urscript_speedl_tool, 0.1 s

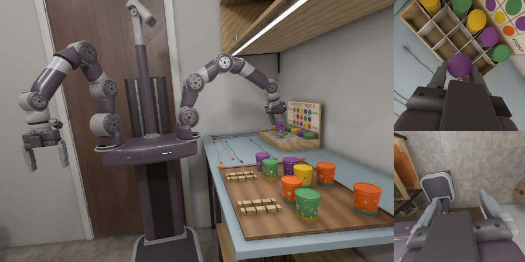R -541 217 676, 0 100 0, -99 0 -17, 94. L 437 215 1101, 30 92 26, 66 -1 -75, 54. Base. Camera 347, -2 20 98, 100 8 0

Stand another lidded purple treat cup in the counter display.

speedl(in_tool([0.000, 0.000, 0.000, 0.00, 0.00, 0.00]), a=5) # right
rq_move(0) # right
speedl(in_tool([0.195, -0.097, 0.085, 0.10, 0.01, -0.29]), a=5) # left
rq_move(115) # left
set_base([0.000, 0.000, 0.00])
